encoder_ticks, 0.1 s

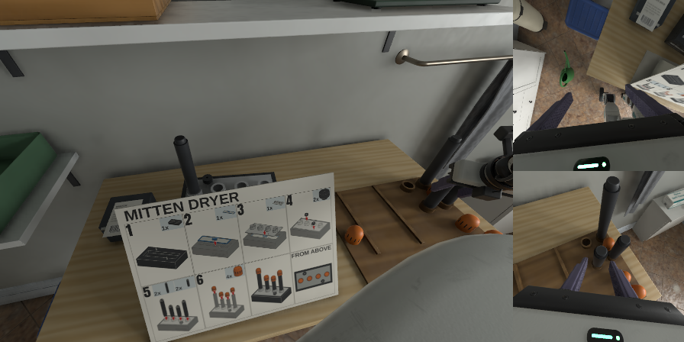R joints 103 135 -109 112 -124 57 41, 210 -721 123, 33 -46 -82, -81 -58 0, 52. L joints 115 60 -97 117 108 -97 69, 381 260 275, 0 0 -100, 20 -98 0, 128. Torso joints 395. Base. Head -32 42. Camera 141 -44 571, 63 -39 -67, -53 -85 0
3222,3579,811,3317,636,2695,2514,52,3356,2732,945,3385,3275,939,2835,128,395,0,0,2048,1684,2526

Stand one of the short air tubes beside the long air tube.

3225,3573,803,3307,634,2688,2514,52,3356,2732,945,3385,3275,939,2835,128,395,0,0,2048,1684,2526
